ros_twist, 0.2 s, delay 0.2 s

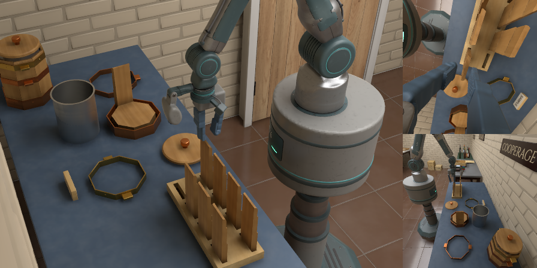R 408 93 226, 0 0 -100, 96 28 0, 27. Base. Camera 607 1327 1247, -12 -77 -63, -99 16 -1

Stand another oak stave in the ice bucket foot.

twist: {linear: {x: -0.006, y: -0.001, z: -0.045}, angular: {x: 0.00, y: 0.00, z: 0.00}}
gripper: {position: 0.027}
cmd_vel: {linear: {x: 0.000, y: 0.000}, angular: {z: 0.00}}
